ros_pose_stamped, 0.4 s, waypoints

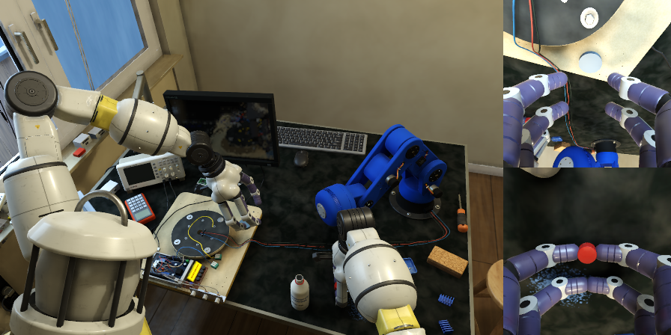R 743 152 -2, 0 0 -100, 56 83 0, 20, tips 30 -22 210, 29 23 210, -29 9 210, -29 -10 209. L 601 531 116, 32 -20 -93, 53 85 0, 68, tips 30 47 234, 29 -47 234, -29 -47 234, -29 46 234. Camera 223 -358 1202, 31 67 -67, 86 -49 -10
right_pose: {position: {x: 0.7434, y: 0.1518, z: -0.0020}, orientation: {x: -0.291, y: -0.957, z: 0.000, w: 0.000}}
right_gripper: {position: 0.0198}
right_thumb: {thumb_x: 0.0303, thumb_y: -0.0223, thumb_z: 0.2101}
right_index: {index_x: 0.0295, index_y: 0.0231, index_z: 0.2098}
right_middle: {middle_x: -0.0295, middle_y: 0.0090, middle_z: 0.2097}
right_ring: {ring_x: -0.0295, ring_y: -0.0095, ring_z: 0.2093}
left_pose: {position: {x: 0.6007, y: 0.5310, z: 0.1156}, orientation: {x: 0.271, y: 0.943, z: -0.054, w: 0.186}}
left_gripper: {position: 0.0676}
left_thumb: {thumb_x: 0.0298, thumb_y: 0.0467, thumb_z: 0.2340}
left_index: {index_x: 0.0295, index_y: -0.0466, index_z: 0.2344}
left_middle: {middle_x: -0.0295, middle_y: -0.0471, middle_z: 0.2345}
left_ring: {ring_x: -0.0295, ring_y: 0.0465, ring_z: 0.2342}

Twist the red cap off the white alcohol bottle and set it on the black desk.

right_pose: {position: {x: 0.7436, y: 0.1519, z: -0.0030}, orientation: {x: -0.291, y: -0.957, z: 0.000, w: 0.000}}
right_gripper: {position: 0.0202}
right_thumb: {thumb_x: 0.0304, thumb_y: -0.0245, thumb_z: 0.2103}
right_index: {index_x: 0.0295, index_y: 0.0243, index_z: 0.2107}
right_middle: {middle_x: -0.0295, middle_y: 0.0107, middle_z: 0.2101}
right_ring: {ring_x: -0.0295, ring_y: -0.0112, ring_z: 0.2097}
left_pose: {position: {x: 0.6016, y: 0.5329, z: 0.1086}, orientation: {x: 0.271, y: 0.943, z: -0.053, w: 0.185}}
left_gripper: {position: 0.0588}
left_thumb: {thumb_x: 0.0298, thumb_y: 0.0411, thumb_z: 0.2334}
left_index: {index_x: 0.0295, index_y: -0.0388, index_z: 0.2332}
left_middle: {middle_x: -0.0295, middle_y: -0.0388, middle_z: 0.2333}
left_ring: {ring_x: -0.0295, ring_y: 0.0388, ring_z: 0.2330}
